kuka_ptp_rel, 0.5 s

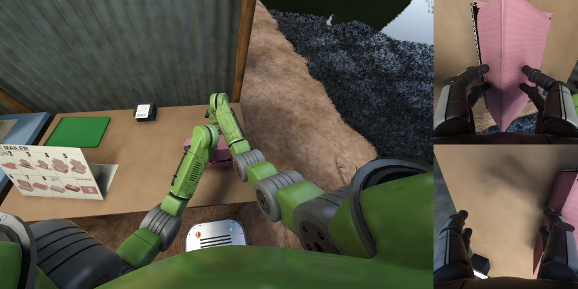R joints -12 33 6 62 153 96 -19, 684 -65 95, 33 10 -94, -94 -1 -33, 126, tips 18 -74 147, 18 73 147, -18 72 147, -18 -74 146. L joints -34 -16 52 78 127 123 -12, 474 -8 141, 31 1 -95, 95 0 31, 55, tips 18 35 146, 18 -36 147, -18 -37 147, -18 35 147. Torso joints 757. Base. Camera 101 -9 809, 52 -7 -85, -14 -99 0

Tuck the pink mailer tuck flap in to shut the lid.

R: SET_middle({middle_x 0.0, middle_y 1.1, middle_z -0.7})
L: PTP_REL {A1 -3.42, A2 -4.69, A3 -6.44, A4 7.66, A5 2.30, A6 -14.45, A7 11.57}
L: GRIP(51.4)
L: SET_index({index_x 0.0, index_y 2.2, index_z 0.0})
L: SET_middle({middle_x 0.0, middle_y 2.0, middle_z -1.0})
